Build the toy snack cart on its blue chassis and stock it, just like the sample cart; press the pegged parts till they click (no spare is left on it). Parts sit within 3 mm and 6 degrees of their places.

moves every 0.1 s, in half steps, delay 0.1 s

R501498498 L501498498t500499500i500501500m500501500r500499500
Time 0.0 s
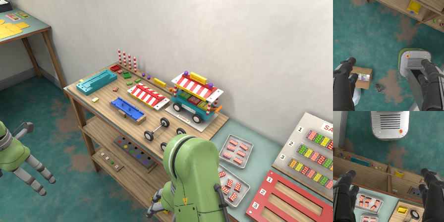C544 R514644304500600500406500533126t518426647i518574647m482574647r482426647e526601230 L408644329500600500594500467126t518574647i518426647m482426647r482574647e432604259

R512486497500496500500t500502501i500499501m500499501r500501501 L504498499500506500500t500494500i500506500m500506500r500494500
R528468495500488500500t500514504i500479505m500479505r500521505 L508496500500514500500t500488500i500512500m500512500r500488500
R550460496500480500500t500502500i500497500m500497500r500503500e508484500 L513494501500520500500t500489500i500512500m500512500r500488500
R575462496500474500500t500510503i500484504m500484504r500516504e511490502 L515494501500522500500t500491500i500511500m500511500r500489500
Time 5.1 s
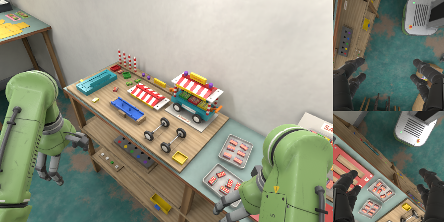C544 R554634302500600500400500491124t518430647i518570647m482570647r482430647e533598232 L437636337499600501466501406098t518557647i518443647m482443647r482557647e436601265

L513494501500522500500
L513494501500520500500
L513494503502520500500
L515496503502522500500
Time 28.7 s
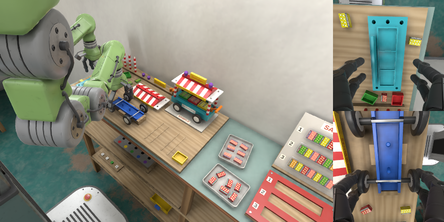C544 R452673444500600500436500423106t518439648i518561647m482561647r482439647e447609367 L416666490500600500423500564098t518557647i518443647m482443647r482557647e382612421

Rt500499500i500501500m500501500r500499500
Rt500499500i500502500m500502500r500499500
Rt500498500i500502500m500502500r500498500
Rt500495500i500506500m500505500r500494500
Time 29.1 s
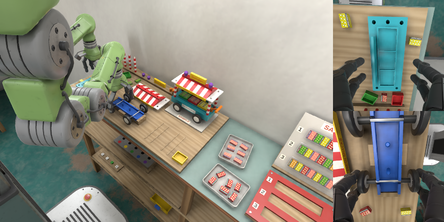C544 R452674444500600500436500423110t518437647i518563647m482563647r482437646e447609367 L416666490500600500423500564098t518557647i518443647m482443647r482557647e382612421

Rt500494500i500506500m500506500r500493500
Ri500504500r500495500
Rm500502500
hold
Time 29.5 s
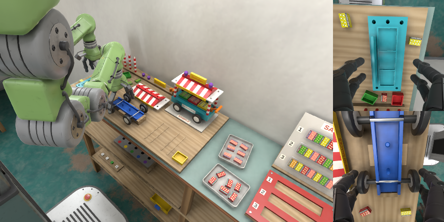C544 R452674444500600500436500423124t518430647i518570647m482570647r482430646e447609367 L416666490500600500423500564098t518557647i518443647m482443647r482557647e382612421

hold
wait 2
R500486498 L503522495
R500474498 L504544493500498498500
R500470498 L502550493
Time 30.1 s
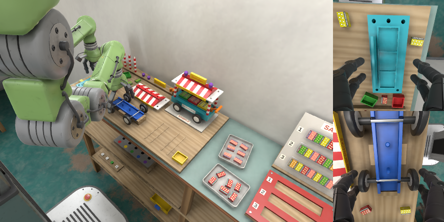C544 R452672444500600500436500423124t518430647i518570647m482570647r482430646e447609367 L416669490500600500423500564098t518557647i518443647m482443647r482557647e382612421

R501468498 L501544496t500495500i500502500m500502500r500498500
R506462501 L500526498502500500500t500492500i500504500m500504500r500496500
R513458503502500501500t500502499i500498499m500497500r500504500 L500508498t500494500i500504500m500504500r500496500
R523454503503500503500t500508499i500492499m500491500r500509500 Li500505500m500505500r500495500
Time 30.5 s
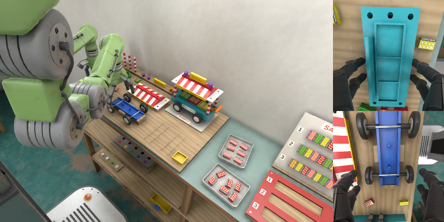C544 R453665444500600500436500423124t518430647i518570647m482570647r482430646e447607367 L416677490501600500422501563090t518551647i518445647m482445647r482555647e382615421

R533452500503500503500t500511500i500489500m500488500r500513500 Li500505500m500505500r500495500
R543458492503498503500t500510500i500488500m500488500r500512500 Li500505500m500505500r500495500
R549464482503498505500t500507500i500487500m500488500r500512500 Lt500499500i500505500m500505500r500495500
R550472476503500505500t500505500i500488500m500488500r500513500 Lt500498500i500505500m500505500r500495500
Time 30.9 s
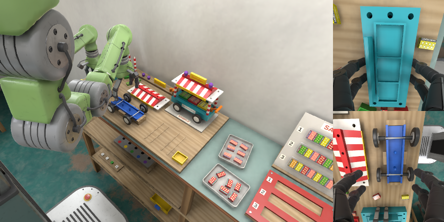C544 R460655444497600503437500423100t518442647i518557647m482557647r482443646e450604367 L416677490501600500422501563084t518550647i518450647m482450647r482550647e382615421

R550480470503500503500t500505500i500488500m500488500r500513500 Lt500497500i500499500m500499500r500501500
R551486465503500503500t500506500i500488500m500488500r500512500 Lt500493500i500512500m500512500r500488500
R551490463503500503500t500508500i500488500m500488500r500512500 Lt500474497i500538493m500538493r500461493
R550494459503500503500t500509500i500488500m500488500r500512500 Lt500458490i500560479m500560479r500440479
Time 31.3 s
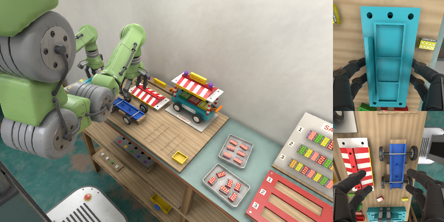C544 R471651437493600506437500423078t518448647i518543646m482543647r482458646e453603362 L416677490501600500422501563081t518549647i518452647m482452647r482549647e382615421

R549496457503500503500t500510500i500488500m500488500r500512500e510494473 Lt500453487i500564473m500564473r500435473e500502502
R548500458503498503500t500509500i500488500m500488500r500512500e508496473
R547504456503498503500t500510500i500488500m500488500r500512500e507500476
R545506454503500505500t500512500i500488500m500488500r500512500e507500476 Le500500502
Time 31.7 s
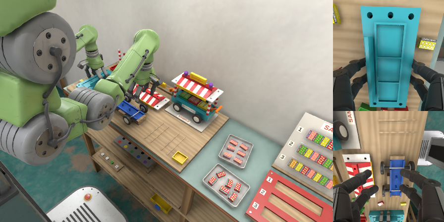C544 R481651429491599508437500422056t518459647i518531647m482531647r482470647e455602355 L416677490501600500422501563078t518547646i518454646m482454646r482547646e382616421

R545506454503500505500t500512500i500488500m500488500r500511500
R542508453503500503500t500512500i500495500m500495500r500505500
R542510453503500503500t500512500i500495500m500495500r500504500
R542510453503500503500t500507500i500499500r500501500
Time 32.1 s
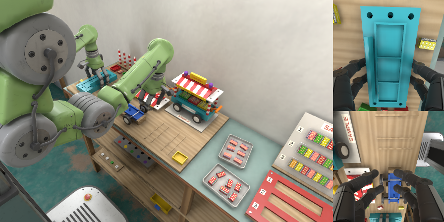C544 R491653418486598511437500422027t518475647i518518647m482518647r482483647e456603350 L417677490501600500422501563077t518547646i518454646m482454646r482547646e382616421

R540512453503500503500t500510497i500482494m500482494r500517494
R540512451503500503500t500502500i500499500m500499500r500501500
R537514450503498503500t500506499i500493498m500493498r500507498
R535514450503498503500t500517493i500481490m500481490r500519490
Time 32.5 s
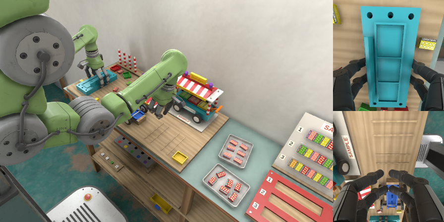C544 R499655409483598513437500422009t518484645i518508644m482508644r482492644e456603346 L417677490501600500422501563077t518547646i518454646m482454646r482547646e382616421

R535516450503500503500t500501501i500505502m500505502r500495502
R535516450503500503500t500496502m500509503r500491503
R535518448503500503500
R533518449503500503500
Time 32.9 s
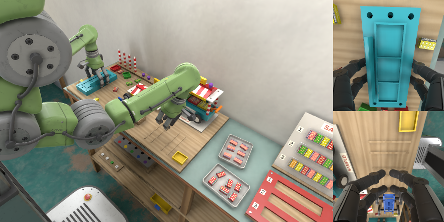C544 R507659399480597516438500422006t518487646i518510645m482510646r482489645e457604343 L417677490501600500422501563077t518547646i518454646m482454646r482547646e382616421

R529518448503500503500i500502500
R526520446501500504500
R524522447501498504500m500501500
R522522447503498503500
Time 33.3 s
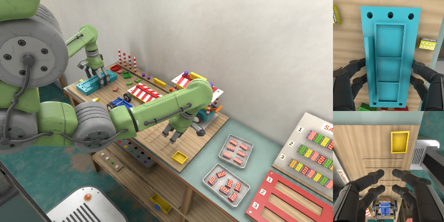C544 R514664386476595518438500421015t518485647i518515647m482515647r482485646e459604341 L417677490501600500422501563077t518547646i518454646m482454646r482547646e382616421

R516522447503500503500
R507520451502500501500
R499518459502500501500
R492514467500500502500
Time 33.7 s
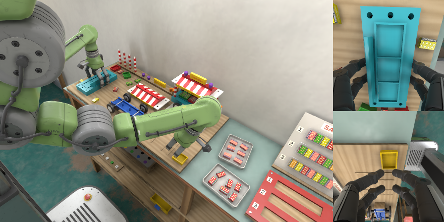C544 R517668375474594521439500421015t518484647i518515647m482516647r482485646e460605339 L417677489501600500422500563077t518547646i518454646m482454646r482547646e382616421

R488510476500500502500
R491504488
hold
hold
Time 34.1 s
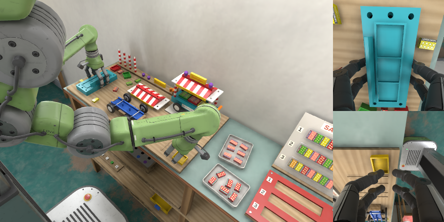C544 R515670371473594521438500421015t518484647i518515647m482516647r482485646e458605338 L417677489501600500422501563077t518547646i518454646m482454646r482547646e382616421

R500500500
L499494496500498500500
L507474488500486500500
L519454475500472500500
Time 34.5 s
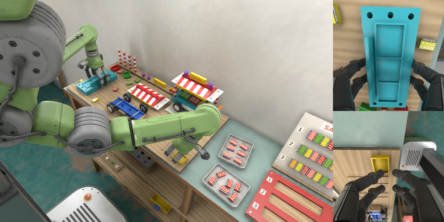C544 R515670371473594521438500421015t518484647i518515647m482516647r482485646e458605338 L417676489501600500421501562077t518547646i518454646m482454646r482547646e382615420

L534448455500458500500
L553454438500446500500
L561462428498442500500
L564468425498440499500
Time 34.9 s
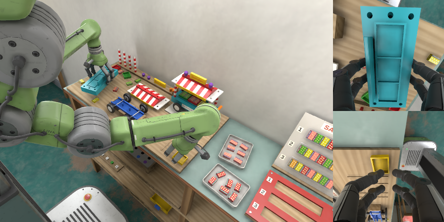C544 R515670371473594521438500421015t518484647i518515647m482516647r482485646e458605338 L424667480500600501407500537077t518547646i518454646m482454646r482547646e382612416

L564474425498440499500
L564478423498440500500
L566482423500440500500
L566484423500440498500
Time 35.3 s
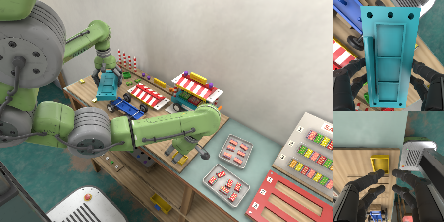C544 R515670371473594521438500421015t518484647i518515647m482516647r482485646e458605338 L438661464500600501400500492077t518547646i518454646m482454646r482547646e382607410

L566488423498440499500
L565492421498440499500
L564500423500442498500
L559508430500446498500
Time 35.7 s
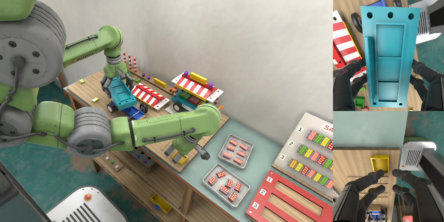C544 R515670371473594521438500421015t518484647i518515647m482516647r482485646e458605338 L452659447500600501414500449077t518547646i518454646m482454646r482547646e386603408

L543520449498458499500
R498498499 L524526470498472499500
L509518487500486498500
hold
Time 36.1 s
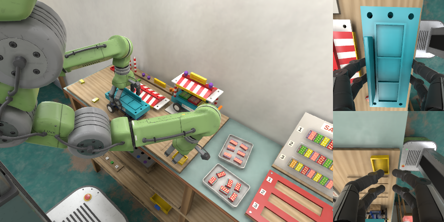C544 R515671371473594521438500421015t518484647i518515647m482516647r482485646e458605338 L462663435500600501435500424077t518547646i518454646m482454646r482547646e390602407

L498500500
L496500499500500498500
hold
L498498500
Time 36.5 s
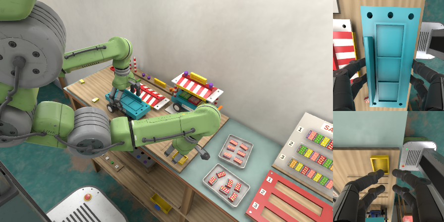C544 R515670371473594521438500421015t518484647i518515647m482516647r482485646e458605338 L462664435501600501436501423077t518547646i518454646m482454646r482547646e390602407

hold
L496500501
L494502501499500502500
L496510501
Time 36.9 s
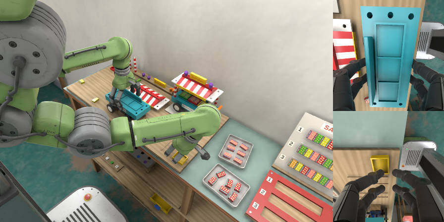C544 R515670371473594521438500421015t518484647i518515647m482516647r482485646e458605338 L462664435501600501436501423077t518547646i518454646m482454646r482547646e390602407

L498516500500500500500
L498514500
L498510500
L498506499
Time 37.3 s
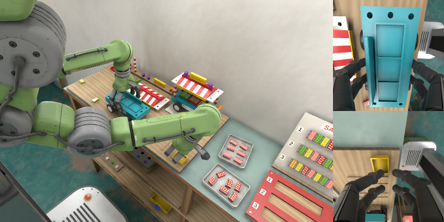C544 R515670371473594521438500421015t518484647i518515647m482516647r482485646e458605338 L462667435500600500436500423077t518547646i518454646m482454646r482547646e390603407

L496508499
hold
hold
L498498499
L496490499
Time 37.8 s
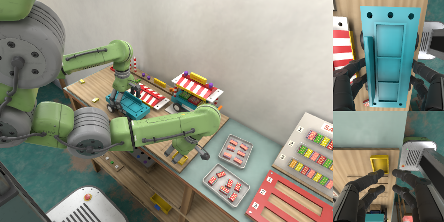C544 R515670371473594521438500421015t518484647i518515647m482516647r482485646e458605338 L462667436500600500436500423077t518547646i518454646m482454646r482547646e390603407

L498488499
hold
hold
hold
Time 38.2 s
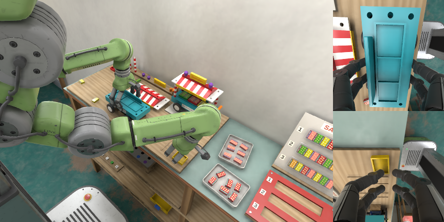C544 R515670371473594521438500421015t518484647i518515647m482516647r482485646e458605338 L462666435500600500436500423077t518547646i518454646m482454646r482547646e390602407

L498500499
L498502500
L498504500
L498504499
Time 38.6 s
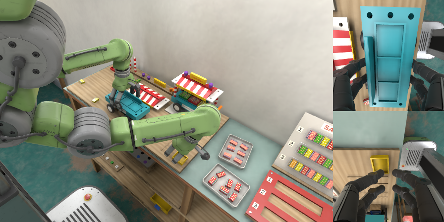C544 R515670371473594521438500421015t518484647i518515647m482516647r482485646e458605338 L462666435500600500436500423077t518547646i518454646m482454646r482547646e390603407

L496504499
L496506499
L498506499
L498508499
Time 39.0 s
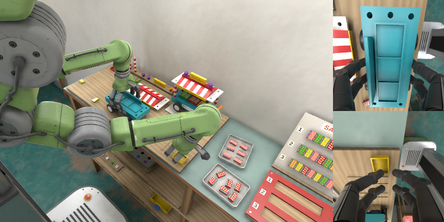C544 R515670371473594521438500421015t518484647i518515647m482516647r482485646e458605338 L462667435500600500436500423077t518547646i518454646m482454646r482547646e390603407

L498508500500500500500
hold
L496508499500500500500
hold
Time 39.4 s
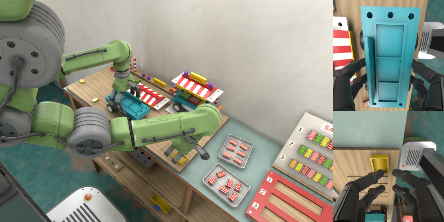C544 R515670371473594521438500421015t518484647i518515647m482516647r482485646e458605338 L462667435500600500436501423077t518547646i518454646m482454646r482547646e390603407

hold
L498498499
L496490499
L498488500
hold
